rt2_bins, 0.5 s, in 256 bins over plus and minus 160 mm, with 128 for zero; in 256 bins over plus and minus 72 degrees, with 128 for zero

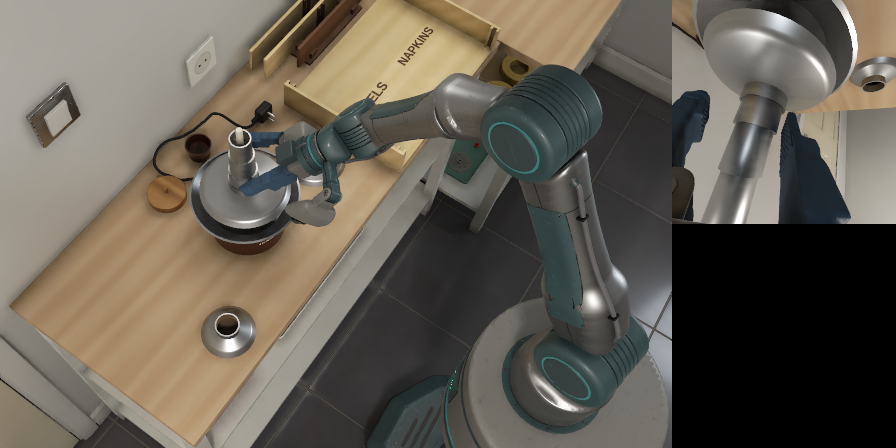R 649 -7 205, 61 46 -65, -61 80 -1, 82. Base. Camera 242 504 1329, 19 -42 -89, -86 -51 6

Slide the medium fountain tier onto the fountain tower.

0 98 79 135 128 128 118 22 128 128 128
